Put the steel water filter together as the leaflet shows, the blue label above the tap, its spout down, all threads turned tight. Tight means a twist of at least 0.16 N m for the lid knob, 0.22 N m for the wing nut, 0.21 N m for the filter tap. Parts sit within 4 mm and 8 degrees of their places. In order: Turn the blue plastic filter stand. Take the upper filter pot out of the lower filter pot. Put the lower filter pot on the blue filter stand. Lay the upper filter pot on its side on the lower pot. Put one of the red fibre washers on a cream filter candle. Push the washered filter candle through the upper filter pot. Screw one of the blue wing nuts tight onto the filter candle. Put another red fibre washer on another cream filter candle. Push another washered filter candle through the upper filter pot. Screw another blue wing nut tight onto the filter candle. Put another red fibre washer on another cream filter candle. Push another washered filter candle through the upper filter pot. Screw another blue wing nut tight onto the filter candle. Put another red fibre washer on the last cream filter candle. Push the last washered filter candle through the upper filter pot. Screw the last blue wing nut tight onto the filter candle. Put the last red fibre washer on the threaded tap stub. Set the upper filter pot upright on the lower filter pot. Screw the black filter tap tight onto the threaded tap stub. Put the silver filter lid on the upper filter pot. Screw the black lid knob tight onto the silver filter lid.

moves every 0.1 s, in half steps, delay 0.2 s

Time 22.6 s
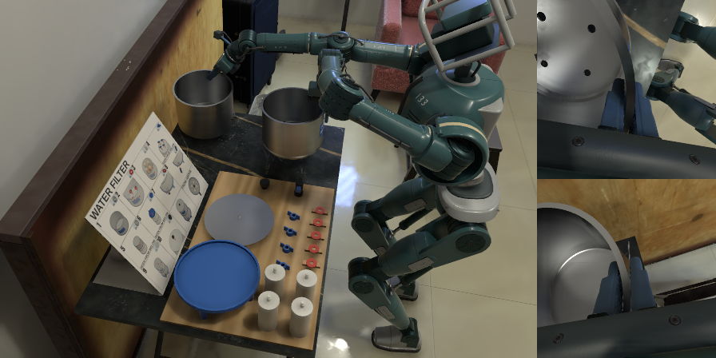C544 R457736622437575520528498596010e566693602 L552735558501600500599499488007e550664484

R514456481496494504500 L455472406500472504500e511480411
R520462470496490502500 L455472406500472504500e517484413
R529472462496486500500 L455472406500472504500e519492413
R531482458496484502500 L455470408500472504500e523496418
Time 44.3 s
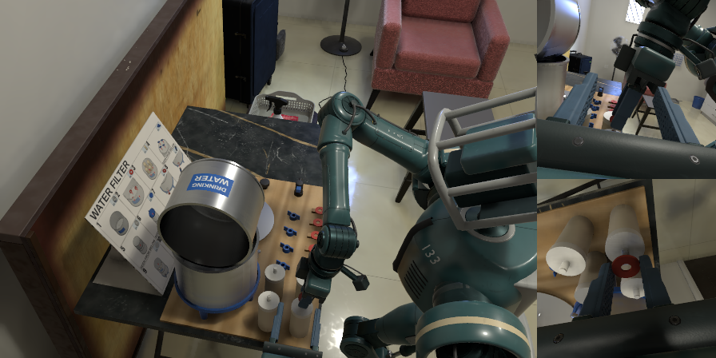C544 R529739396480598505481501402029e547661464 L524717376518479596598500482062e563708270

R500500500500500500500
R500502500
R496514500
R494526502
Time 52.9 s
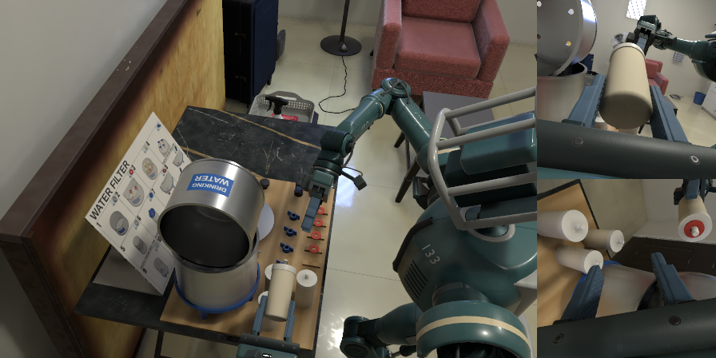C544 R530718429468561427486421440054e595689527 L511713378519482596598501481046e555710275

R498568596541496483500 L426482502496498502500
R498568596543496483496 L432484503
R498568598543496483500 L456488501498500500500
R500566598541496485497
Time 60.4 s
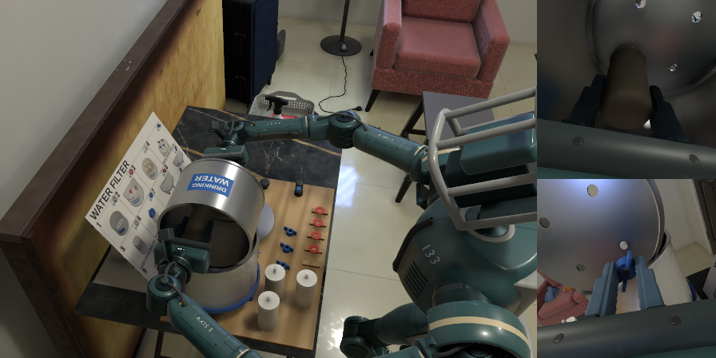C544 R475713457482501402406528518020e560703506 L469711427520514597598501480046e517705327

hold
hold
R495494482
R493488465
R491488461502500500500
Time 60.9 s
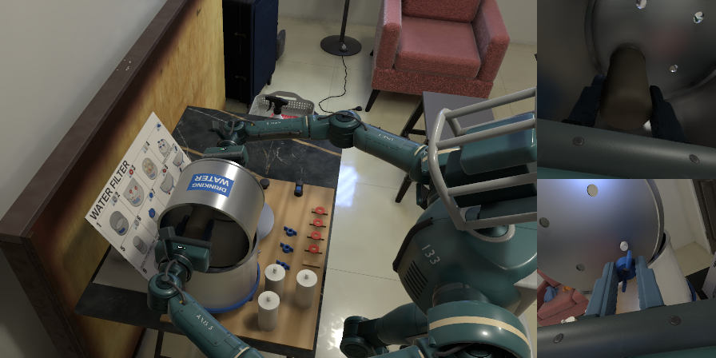C544 R475713457481501402406527518020e560703506 L469711427520514597598501480046e517705328

R492492469
R494496477
R495498484500500498500
R497498490497500486500e494490496
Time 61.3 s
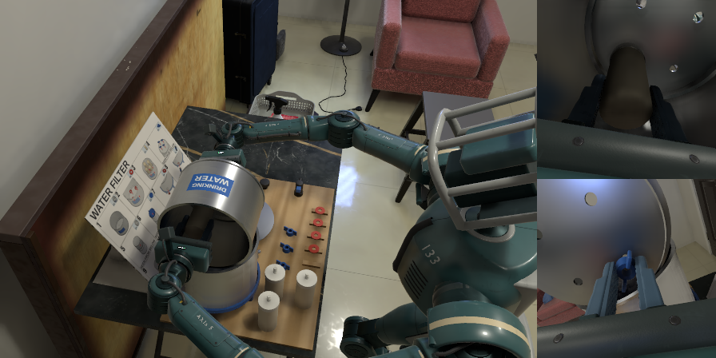C544 R474711450481501402406527519020e559702505 L469711427520514597598501480046e517705328

R498496496494500471500
R498500498493500463500
R500504498491500461500
R502504498491500463500
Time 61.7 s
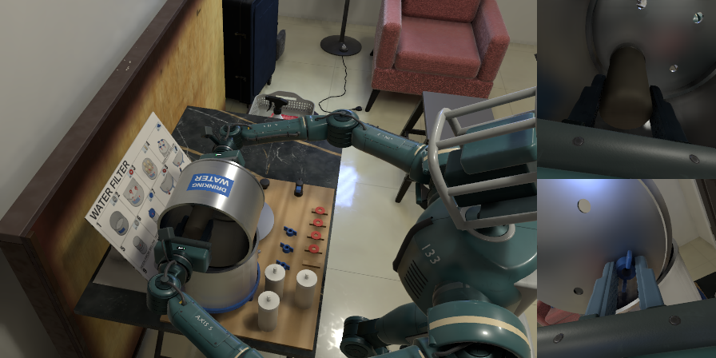C544 R473711448481502402409537518020e558701504 L469711427520514597598501480046e517704328

R506500498491500461500
R506498504493498461500
R503498510493498465500
R499500510496498480500
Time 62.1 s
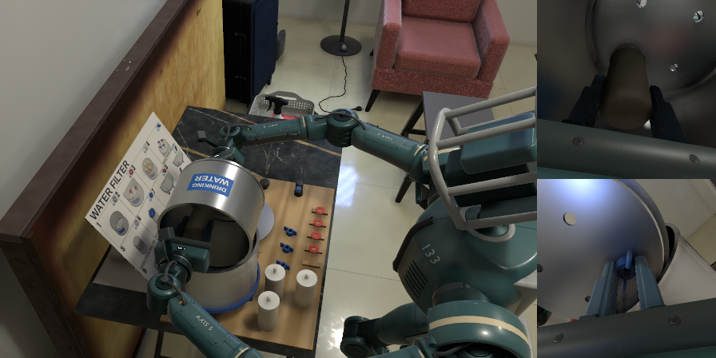C544 R473711448481501402423562515020e558700504 L469711427520515597598500480046e517705328

R499500508497500492500
hold
hold
R500500504494500473500
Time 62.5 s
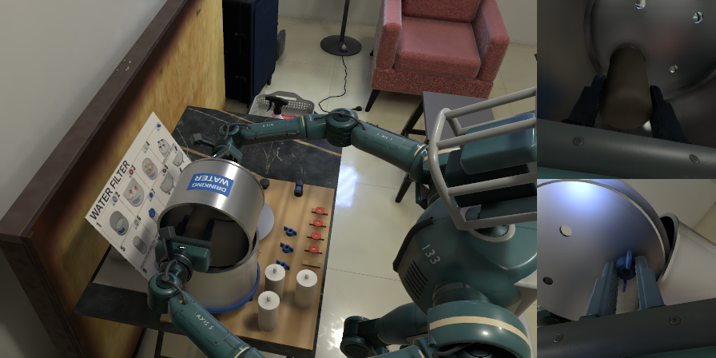C544 R473711449483501402434574512020e557700503 L469711427520514597598501480046e517705328

R500500502490500447500
R498500500487500437500e496486496
R498500498487500441520
R500500498491500461500
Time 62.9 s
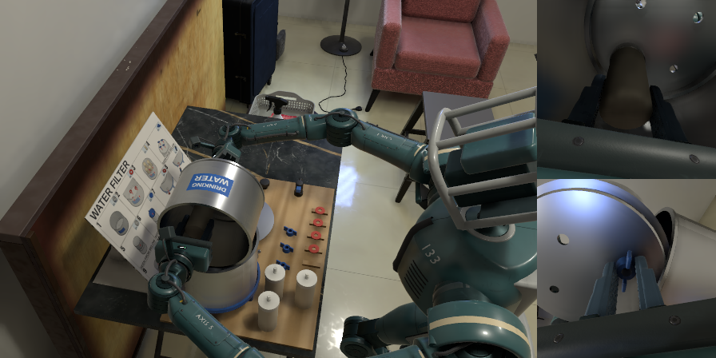C544 R473711449483500402449586509020e557699503 L469711427520514597598501480046e517705328

hold
R500500500
R500498500502500500510
R504490506500502500500
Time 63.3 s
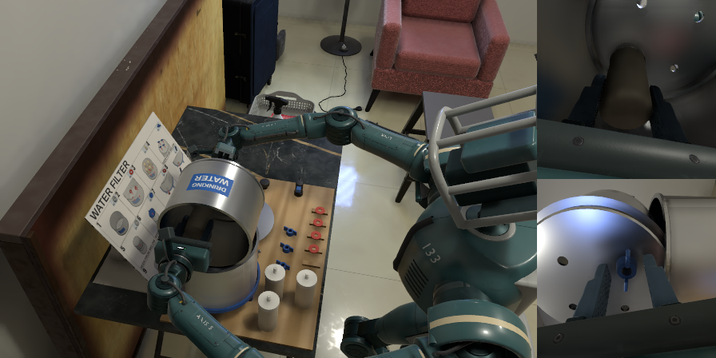C544 R473711448483499402476597504040e557698503 L469711427520514597598501480046e517704328

R511484513
R523490508500502502500
R532498499
R533494493500500502500
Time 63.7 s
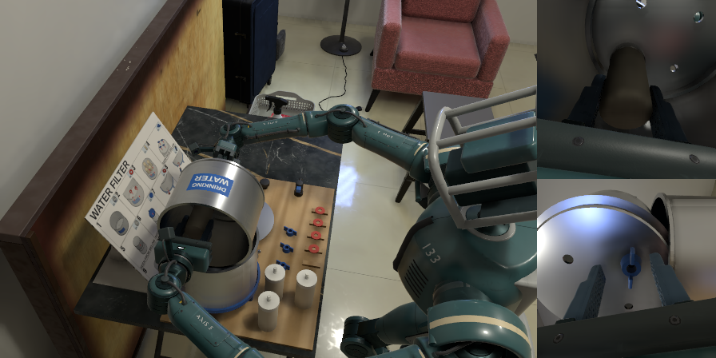C544 R474709450482499402476597504050e558697505 L469711427520514597598501480046e517704328

R529484492500500502500
R523474494502500504500
R514468497
R500466500
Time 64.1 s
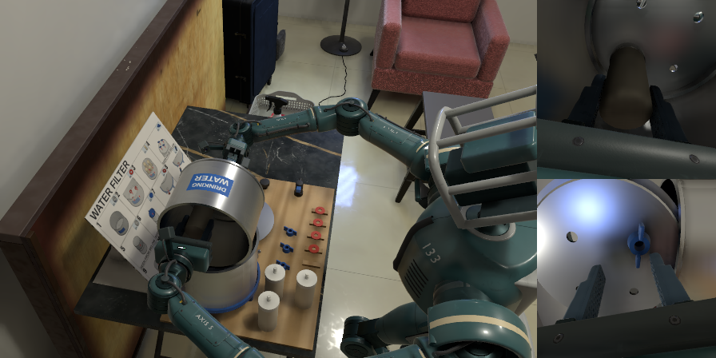C544 R480708449481499402475597504050e565695511 L469711427520514597598501480046e517704328

R490466503500500502500
R480472504500500504500
R471480506
R465488505500500502500
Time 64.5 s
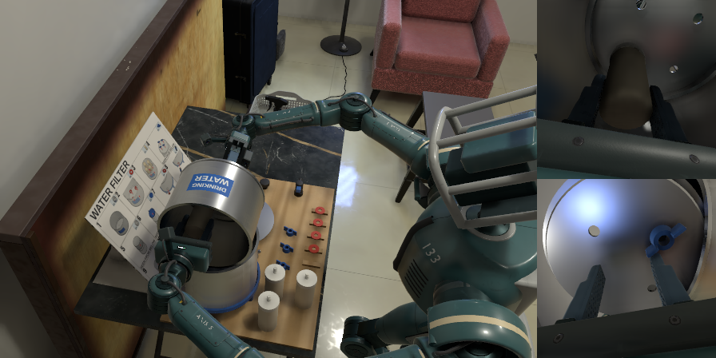C544 R481701449481500402473596505051e566692512 L469711427520514597598501480046e517704328

R465494507500500502500
R467504507
R471516506500500502500
R478528502502500504500
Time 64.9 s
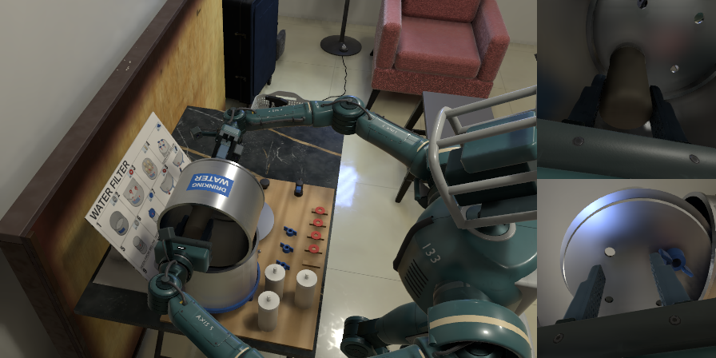C544 R475698450481499402471596505050e560692506 L469711427520514597598501480046e517704328

R486534501
R496536500
R508536499500502502500e507508511 Le500504502
R520528496
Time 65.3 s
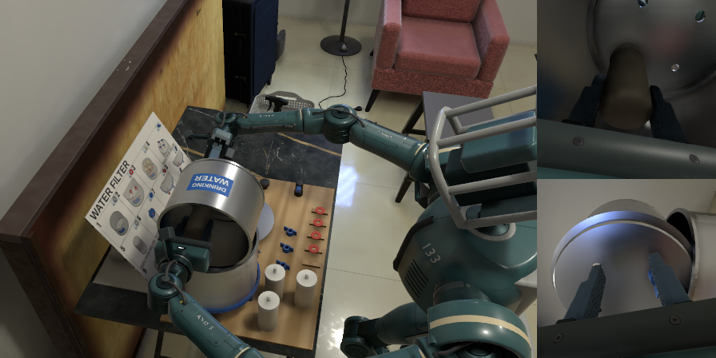C544 R470702451482500402469595505050e555695500 L468712427519515597598501481046e517704328

R531518492502500502500
R537514491502498502500
R539510491502498502500
R537500493500500502500
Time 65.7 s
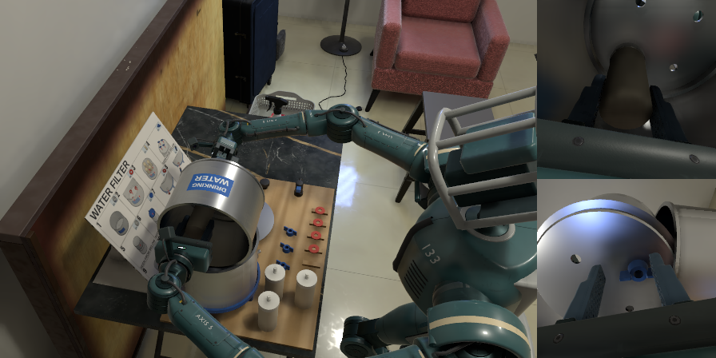C544 R473708450481499402468595506050e558696504 L469712427521515597598500479046e517704328

R531486494500500504500
R525474494
R516468495502500502500
R506464498
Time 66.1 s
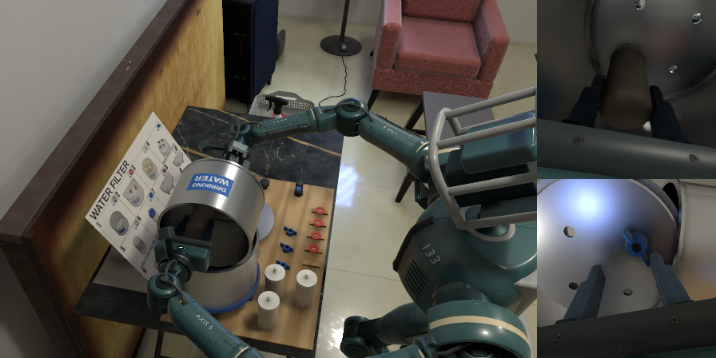C544 R481708448481499402466594506051e565696511 L469711427521514597598501479046e517705328

R494464502500500502500
R480470504500498502500
R471480506
R467486505500500504500
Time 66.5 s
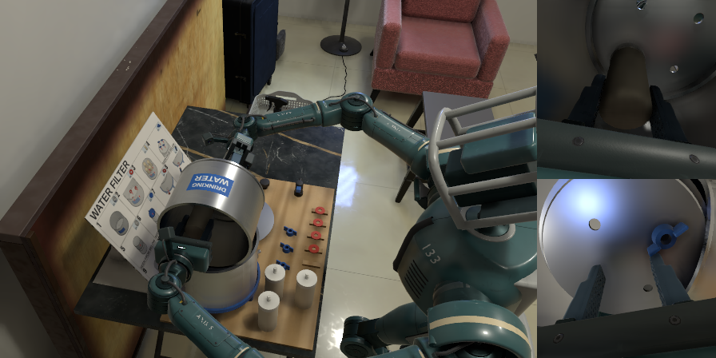C544 R482702448481500402465593507051e567693512 L469711427520514597598501480046e517705328

R465488507
R465500507
R469514506502500502500
R476526504
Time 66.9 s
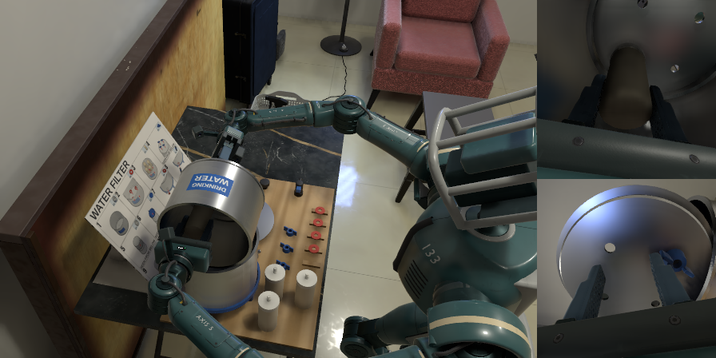C544 R476698449481499402463593506050e561692507 L469712427520514597598501480046e517705328

R484534503500502502500
R496536500500502502500
R504534498502500504500
R504522498502500502500
